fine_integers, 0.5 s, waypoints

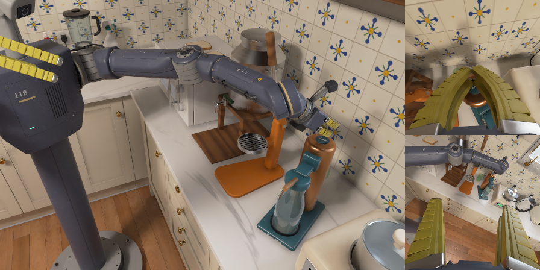R 495 -104 605, 25 80 -55, 96 -15 23, 110. L 893 466 344, 37 73 -57, 89 -46 0, 0. Camera 1059 -328 849, -51 62 -60, 77 64 2
49493,-10429,60535,-17456,-16891,-11489,11012,89289,46590,34435,-20671,-12611,-10794,0

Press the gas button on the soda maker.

49499,-10460,60534,-17456,-16891,-11487,11014,89361,46559,31318,-20665,-12593,-10806,0
